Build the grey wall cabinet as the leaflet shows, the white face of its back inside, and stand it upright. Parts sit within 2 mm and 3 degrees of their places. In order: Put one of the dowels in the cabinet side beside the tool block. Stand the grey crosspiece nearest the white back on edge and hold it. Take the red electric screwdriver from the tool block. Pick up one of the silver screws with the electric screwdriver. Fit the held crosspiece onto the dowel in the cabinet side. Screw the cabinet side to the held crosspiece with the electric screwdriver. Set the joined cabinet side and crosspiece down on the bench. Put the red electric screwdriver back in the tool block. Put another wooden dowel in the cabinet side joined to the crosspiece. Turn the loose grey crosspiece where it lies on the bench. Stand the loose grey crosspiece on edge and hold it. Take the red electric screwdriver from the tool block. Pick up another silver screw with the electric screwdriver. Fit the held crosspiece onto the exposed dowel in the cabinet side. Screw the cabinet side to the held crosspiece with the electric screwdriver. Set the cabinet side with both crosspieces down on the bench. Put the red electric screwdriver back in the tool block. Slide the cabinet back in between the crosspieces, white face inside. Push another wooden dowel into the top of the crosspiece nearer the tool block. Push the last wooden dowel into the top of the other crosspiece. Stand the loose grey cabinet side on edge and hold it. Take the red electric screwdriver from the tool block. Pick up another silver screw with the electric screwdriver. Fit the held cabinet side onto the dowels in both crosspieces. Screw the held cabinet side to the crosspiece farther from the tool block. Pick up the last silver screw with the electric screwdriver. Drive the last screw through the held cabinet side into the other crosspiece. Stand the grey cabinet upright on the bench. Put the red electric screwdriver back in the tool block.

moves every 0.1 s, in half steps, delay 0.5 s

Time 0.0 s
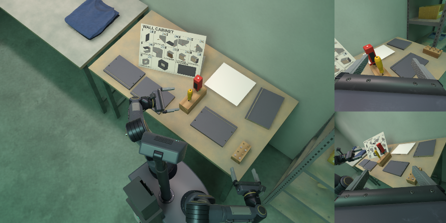C563 R574910377486525596593537504110e515856314 L494917480593524526521523405110e450853406

hold
R500496500 L500496500
R500486500e500488500 L500486500e500488500
R500474500e500472500 L500474500e499472502
R498462499e500460500 L498462499e499460502
R498454499e497458501 L498454499e500458496
R500448500e496458500 L501446498e502458492
R500450500e496460500 L501450498e501460494
R500452500e498458499 L500454500e501458498
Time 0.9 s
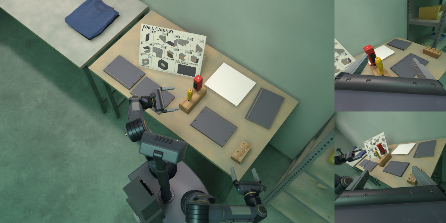C563 R574907377486525596593537504110e515855314 L494915480594524526521523405110e450853405

R500458500e500458500 L500458500e500458500
R500464500e503458499 L500462500e498460503
R498462499e502458501 L500460500e499458502
R498460499e500460500 L500460500e501458503
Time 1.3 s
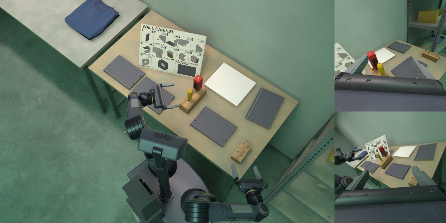C563 R574897377486525596593537504110e514846314 L494905480594524526520523405110e450844404

R500456500e500460500 L500456500e501458498
R501456498e500458500 L498458499e500458500
R501460498e502458501 L498460499e499460502
R500458500e500458500 L500458500e499458502
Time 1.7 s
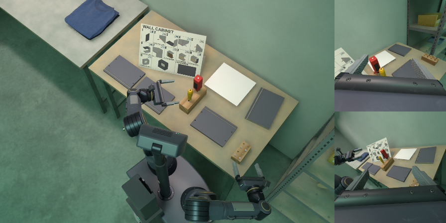C563 R574888377486525596593537504110e514837314 L494896480593524526521523405110e450835404

R500458500e500458500 L500458500e499458502
R500462500e503458499 L500462500e500458504
R500472500e509458501 L500472500e498458511
R498484499e507472500 L500484500e499472509
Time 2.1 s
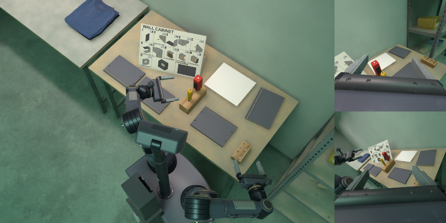C563 R574879377486525596593537504110e514828314 L494887480593524526521523405110e450826404

hold
R500500500
hold
hold
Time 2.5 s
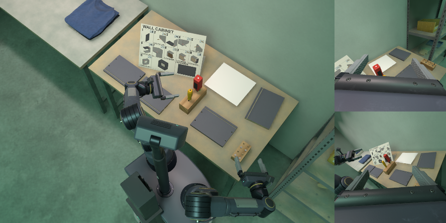C563 R574870377486525596593537504110e514819314 L494878480594524526520523405110e450817404

hold
R505512503495500501500
R511530504488502505460
R523560509478504510460
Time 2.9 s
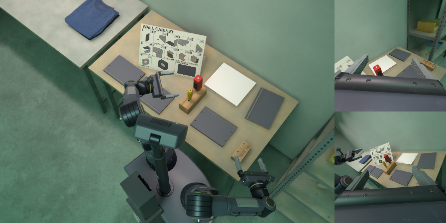C563 R574870377485525596593537504110e515815314 L494877480593524526521523405110e450813406

R531586514469506514460
R539606516461506515460
R541616517458508513460
R538620518457508507460
R536618518457506503460
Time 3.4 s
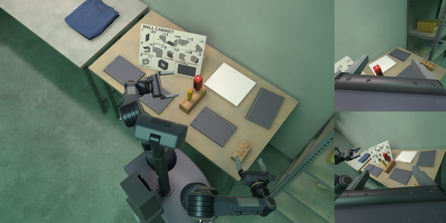C563 R575873378485529595592538502110e517815314 L494877480594524526521523405110e450813406

R538616522458506497470
R540614528461506491500
R537610535467504485500
R534604545472502481500
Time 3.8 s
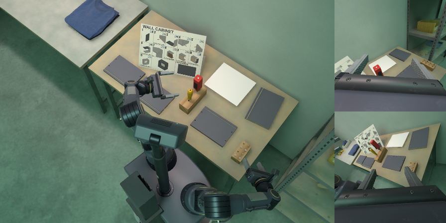C563 R583894381485552584588546487064e534815313 L494877480593524526521523405110e450813406

R530594559477502475500
R525584572487500471500
R514572587496498470500
R504562597504496470500
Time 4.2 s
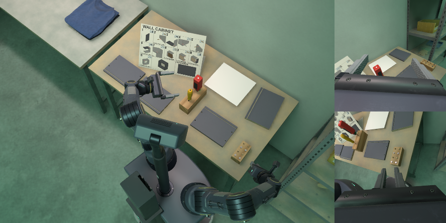C563 R591920386489575566587539470020e555819314 L494877480593524526521523405110e450813406

R488546604513496473500
R475534608520496477500e572580556
R466526598524496482500e562584552
R463524587524494486500e554586547
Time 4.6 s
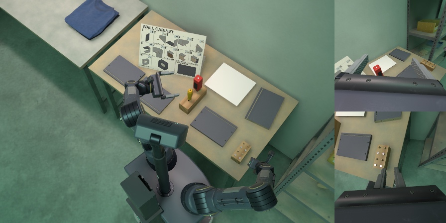C563 R598941399503585553592519465020e576828327 L494877480593524526521523405110e450813406

R473532558517496491500e544580535
R487536527508498493500
R493532508
R497522501
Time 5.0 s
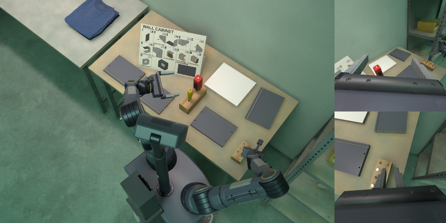C563 R597952421517578560595503468020e592843341 L494877480593524526521523405110e450813406

R499510497
hold
hold
hold
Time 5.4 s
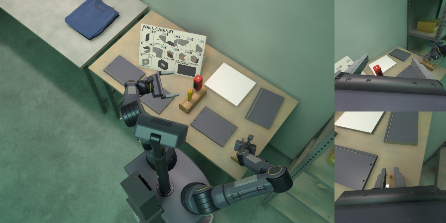C563 R591959435521569570596500471020e602859350 L494877480593524526521523405110e450813406

hold
hold
hold
R499496497
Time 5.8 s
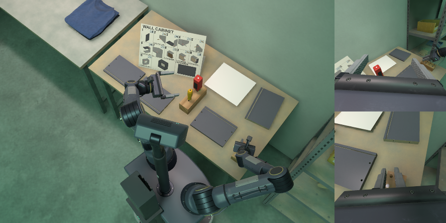C563 R591962435521568570596500472020e603863350 L494877480593524526521523405110e450813406

hold
R498498499
hold
R498500499
R498504499
R498510499
R500518500502500501500
R502526501
R499522502
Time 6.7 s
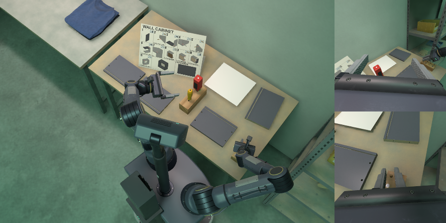C563 R591962435521568570596500472020e603862350 L494877480593524526521523405110e450813406

R497512501
R498504499
R501500498
hold
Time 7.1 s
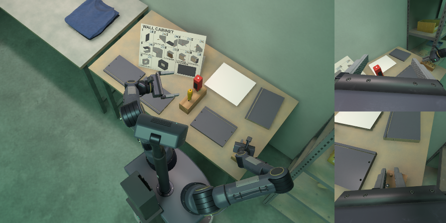C563 R591965435521568570596500471020e604865350 L494877480593524526521523405110e450813406

R498500499500500500480
R498498499
hold
hold
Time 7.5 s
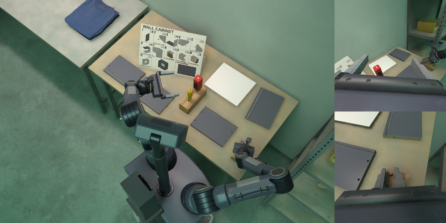C563 R591968436521568571596500472020e606869351 L494877480593524526521523405110e450813406

hold
hold
hold
hold
hold
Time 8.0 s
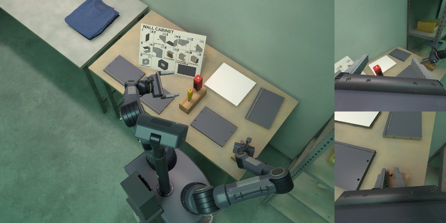C563 R591968436521568570596500472013e606869351 L494877480593524526521523405110e450813406

hold
R499494497
R498488499
R500480500
R496472502
R483470513500498500500
R465474528500496500500
R446484550500492500500
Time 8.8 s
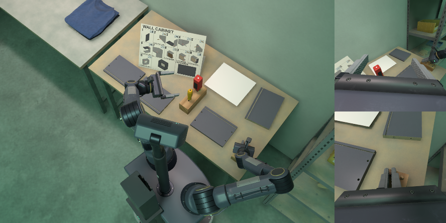C563 R591968436521568571596500472006e606869351 L494877480593524526521523405110e450813406

R427494566500488500500e470496584
R417498575501486498500e465500593
R413498579501486498500e461506591
R413500579500488500500
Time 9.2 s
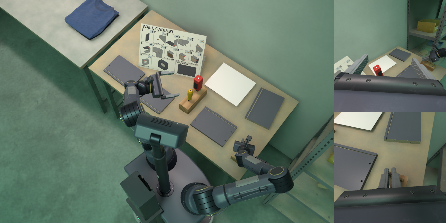C563 R590963437520568571596500472006e604864351 L494877480593524526521523405110e450813406

R412500581500486500500
R413498579500486500500
R412498581500486500500
R415500578500488500500
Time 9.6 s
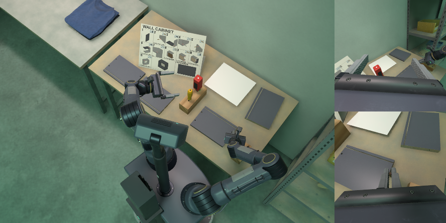C563 R575961451515568572598500480006e598862367 L494877480593524526521523405110e450813406

R414500577500486500500
R419502571500486500500e428508560
R430508561502490501500e435514552
R454522540502494501500e460526537
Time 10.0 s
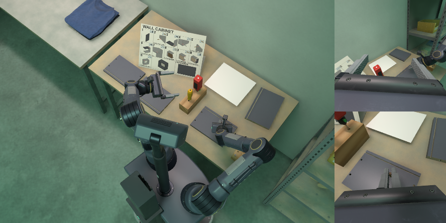C563 R556961468507568573599500490006e587864386 L494877480593524526521523405110e450813405

R478532517500496500500e487536522
R494530503e503534511
R500520500e506524506
Re503512502
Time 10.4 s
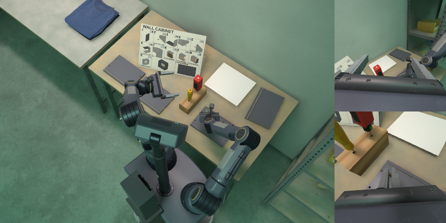C563 R538962485500568573600500499006e572866400 L494877480593524526521523405110e450813405

hold
R500498496
hold
hold
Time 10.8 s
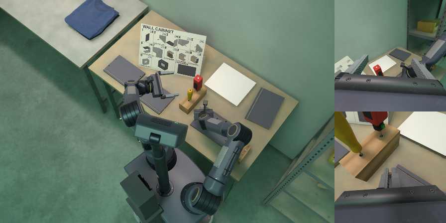C563 R532968491498568573600500503006e567872406 L494877481593524526521523405110e450813405

R501502498
R500504500
R500508500
R500510500503500499500
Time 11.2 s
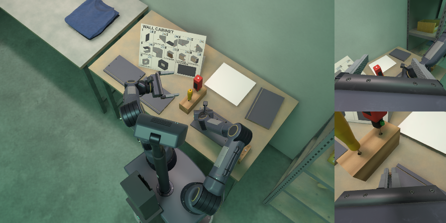C563 R532969491498568573600500503006e568873406 L494877480593524526521523405110e450813406

R501510498
R501510498
R499508497
R500508496
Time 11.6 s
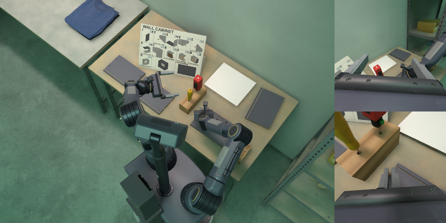C563 R532970492498568573600500503006e568874406 L494877480593524526521523405110e450813406

R500508496
R500508496
hold
hold
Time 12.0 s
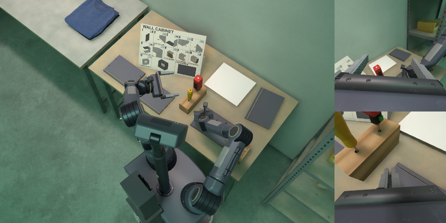C563 R532972492498567574600500503006e569877407 L494877480593524526521523405110e450813406

R499508497
R499510497
R500512496
R500516496
R500520496
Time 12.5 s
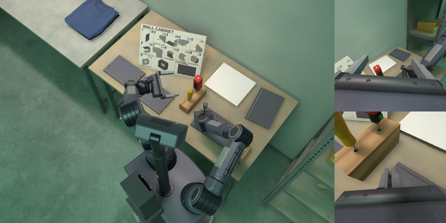C563 R532973492498567574600500503006e569878407 L494877480593524526521523405110e450813406

R500522496
R500524496
hold
hold
R499518497
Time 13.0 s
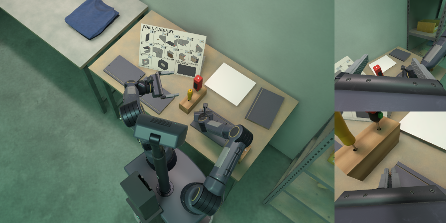C563 R532974492498567575600500503006e570879407 L494877480593524526521523405110e450813406

R499514497
R499508497497500501500
R499502497
R499498497500500500500
R499496497500500500514
hold
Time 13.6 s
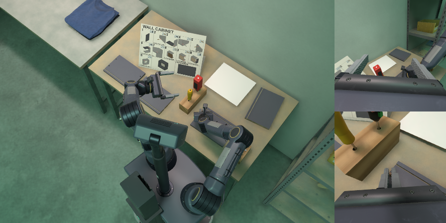C563 R532974492498566575600500503006e570881407 L494877480594524526521523405110e450813406

hold
hold
hold
hold
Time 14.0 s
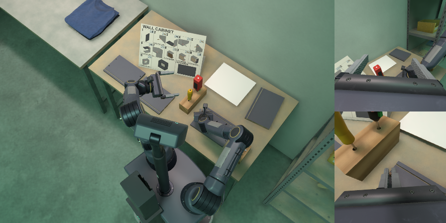C563 R532974492498566575600500503006e570880407 L494877481593524526521523405110e450813406

R499488497
R501476498
R505464499502504501500e494466494
R513456501505512503540
R533458507510530506540
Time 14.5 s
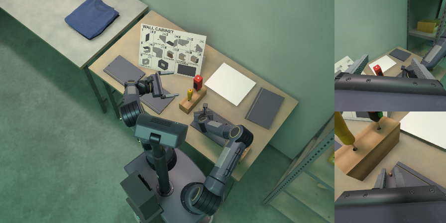C563 R532974492498567575600500503020e570880407 L494877480593524526521523405110e450813405

R553470512513548510540
R565480515515558513540
R572482516520564514540
R574482513520566514540
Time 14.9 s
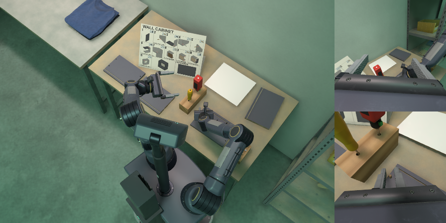C563 R533968492499566575600500500020e569876406 L494877480594524526521523405110e450813406

R570482511520566514540e484526516
R570482511520566514540e478524517
R568484510519566515540
R568486507517564514538
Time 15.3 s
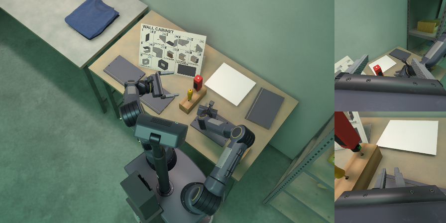C563 R545962495522559578593511465020e571876405 L494877481593524526521523405110e450813406

R561486506516558512500
R542488503514542508500
R527492502509526505500
R513496498503512502500
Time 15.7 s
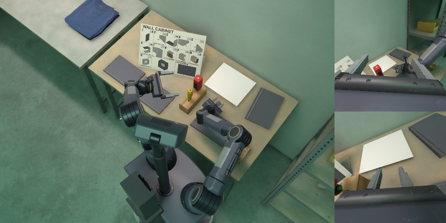C563 R560959498553552567564527428049e569882408 L494877481593524526521523405110e450813405

hold
hold
B500500499
B501503493
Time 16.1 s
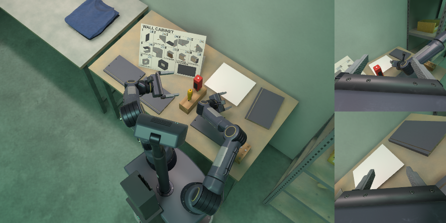C563 R572957500570551549531540414080e564888411 L494877481593524526521523405110e450813405

B503509481
B505516467
B508521454
B510525445
B511529437
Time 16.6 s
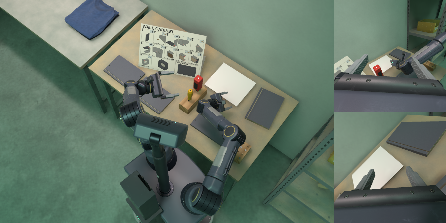C563 R573957500572551547527541413080e564889411 L494877480594524526520523405110e450813405

B512532430
B513534425
B513533427
B513532427
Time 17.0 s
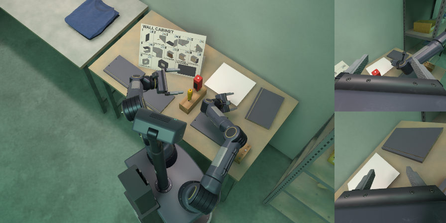C563 R583957497576551540519541411080e565889410 L502877485596524517512523403110e452813414

B512530431
B511527439
B509523450
B507519460
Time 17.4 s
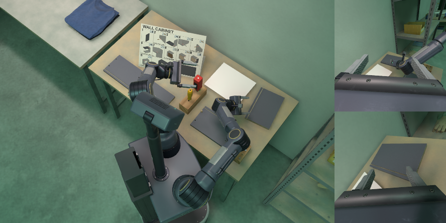C563 R603957488582551524501541409080e569889406 L522877493597524497492523403110e459813434

B504513473
B502506486
hold
hold
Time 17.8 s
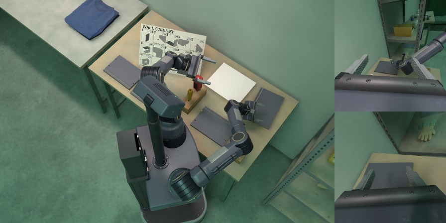C563 R622957474585552507482541411080e572889401 L544877496594524478472523407110e469813451

hold
hold
R497526505 L509508501499500502500
R496552507 L521518500498500503494
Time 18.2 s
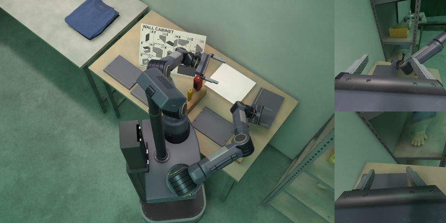C563 R629957468586551499474541413080e573889399 L553877496592524469464523410110e475813457

R496558507 L542534503496500507500
R498546503 L561548506496500511500
R500534500 L576562509494500515500
R501520498 L585570510493500517500
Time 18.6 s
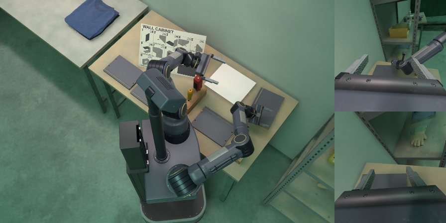C563 R629957467586551499474541413080e573889399 L553877495592524469464523410110e475813457

L586572511493500517500
R498500499 L586572511493498517500
L586570511493498517500
L589572510493500517500
